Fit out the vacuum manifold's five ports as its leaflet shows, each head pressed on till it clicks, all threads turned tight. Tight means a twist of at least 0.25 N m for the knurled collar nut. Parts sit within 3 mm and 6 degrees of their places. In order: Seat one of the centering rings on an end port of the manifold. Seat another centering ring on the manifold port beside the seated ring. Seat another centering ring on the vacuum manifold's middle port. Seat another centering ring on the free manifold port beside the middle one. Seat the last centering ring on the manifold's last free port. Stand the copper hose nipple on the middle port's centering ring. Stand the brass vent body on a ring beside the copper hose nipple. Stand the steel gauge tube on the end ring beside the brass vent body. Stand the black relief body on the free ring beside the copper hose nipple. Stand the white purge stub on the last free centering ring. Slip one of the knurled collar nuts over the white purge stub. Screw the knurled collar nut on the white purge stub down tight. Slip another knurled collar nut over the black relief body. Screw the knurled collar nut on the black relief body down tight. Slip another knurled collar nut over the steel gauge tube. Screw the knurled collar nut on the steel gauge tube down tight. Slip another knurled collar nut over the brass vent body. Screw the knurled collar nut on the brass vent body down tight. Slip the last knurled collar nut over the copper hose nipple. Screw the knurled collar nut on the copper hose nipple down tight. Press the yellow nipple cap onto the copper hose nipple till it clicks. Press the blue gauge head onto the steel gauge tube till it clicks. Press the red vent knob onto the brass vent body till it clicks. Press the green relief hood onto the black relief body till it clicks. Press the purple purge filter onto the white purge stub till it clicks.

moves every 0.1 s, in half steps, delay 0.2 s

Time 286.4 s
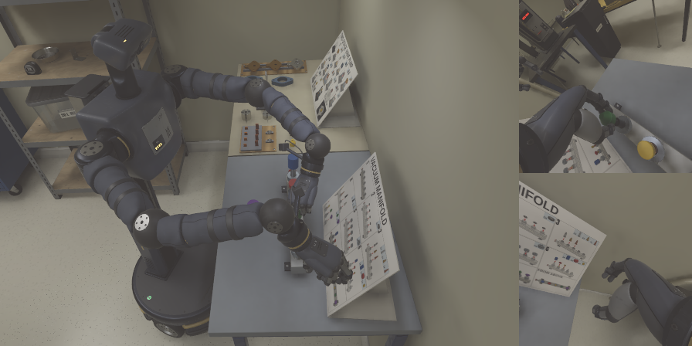C544 R524697371500600500595500468058t515511624i524583625m506584625r490540566l479539560e425671389 L512722439499600501549500587021t515472624i524437625m506435625r490457556l478458551e486667524

hold
L499502502
L500512503497500500500
L499522504494500501500
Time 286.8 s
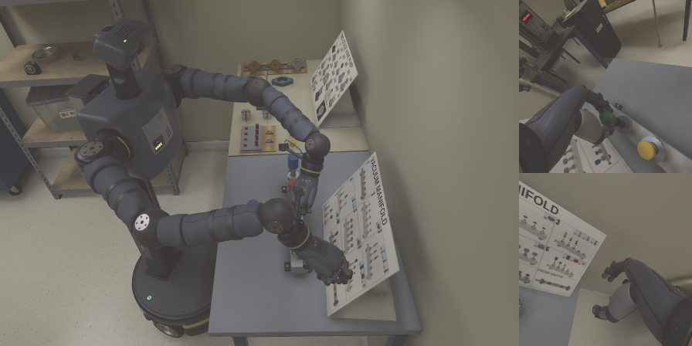C544 R524697371500600500595500468058t515511624i524583625m506584625r490540566l479539560e425671389 L512722439500600500549500587021t515472624i524437625m506435625r490457556l478458551e486667525

L499524504494500501500
L499520502494500501500
L500512500
L500504500
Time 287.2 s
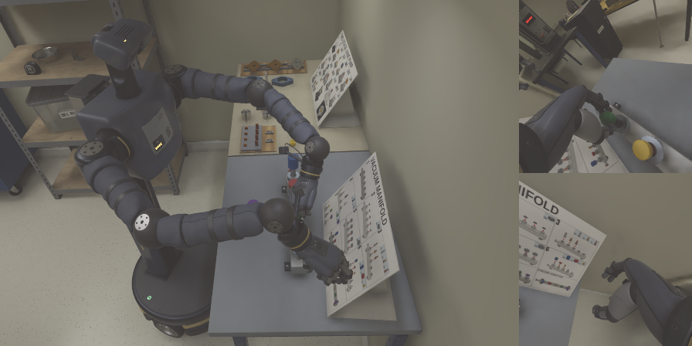C544 R524697371500600500595500468058t515511624i524583625m506584625r490540566l479539560e425671389 L512726439499600497549503587021t515472624i524437625m506435625r490457556l478458551e487670527

L500506500
L499512502
L500516500
L500518500
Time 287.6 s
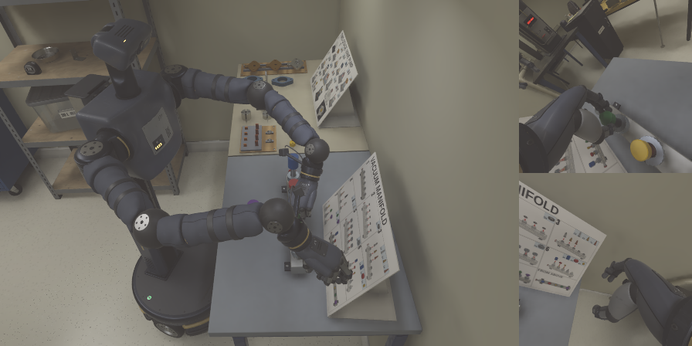C544 R524697371500600500595500468058t515511624i524583625m506584625r490540566l479539560e425671389 L512728439499600496549504587021t515472624i524437625m506435625r490457556l478458551e488672528

L499522502
L500526500
hold
L502520501
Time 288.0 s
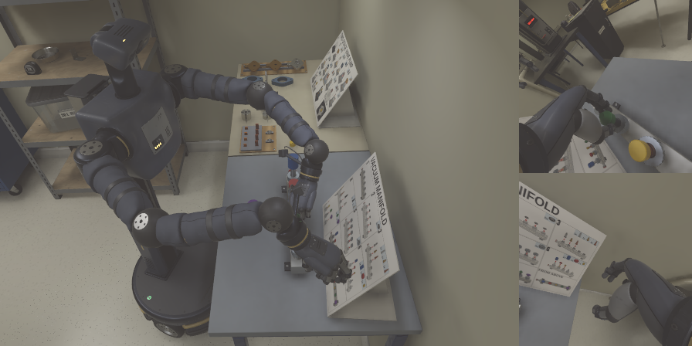C544 R523696372500600500595500468058t515511624i524583625m506584625r490540566l479539560e425671389 L512729439499600495549505587020t515472623i524438625m506436624r490457556l478458551e488673528

L502510501
L502502501
L502496501
L500492500
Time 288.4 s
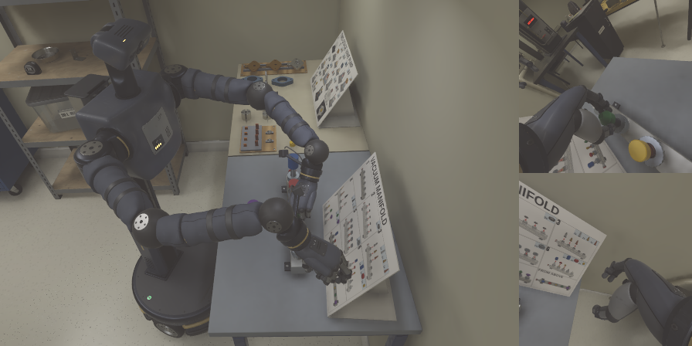C544 R523697371500600500595500468058t515511624i524583625m506584625r490540566l479539560e425671389 L512729439499600495549505587020t515472624i524438625m506436624r490457556l478458551e488673528

L500492500
L500492500
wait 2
Lt501487497i499507498m500506498
Lt499500500i500501500m500501500
L499492502t500501500i500498500m500499500
Lt500502500i500497500m500497500
